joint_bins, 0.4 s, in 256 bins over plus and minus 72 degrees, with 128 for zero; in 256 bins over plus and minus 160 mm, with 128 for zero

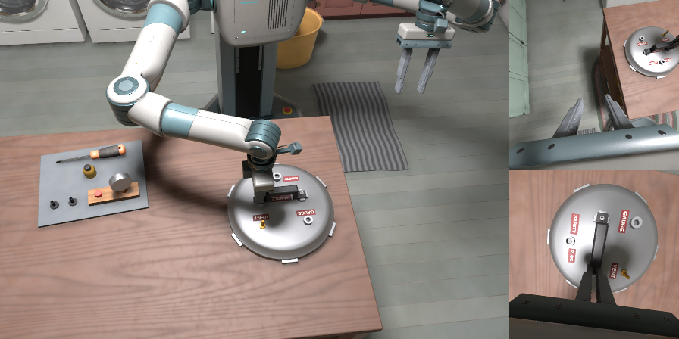R joints 90 28 -86 89 -90 94 -24, 662 -135 69, 1 0 -100, 99 -10 1, 9. L joints 83 58 -45 126 -86 110 56, 516 311 244, 34 -11 -93, -16 -99 5, 52. Torso joints 572. Base. Camera 1210 -301 1109, -52 14 -85, 22 97 3

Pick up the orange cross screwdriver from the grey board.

128 128 128 128 128 128 128 53 128 128 128 128 128 128 128 103 128 128 128 128
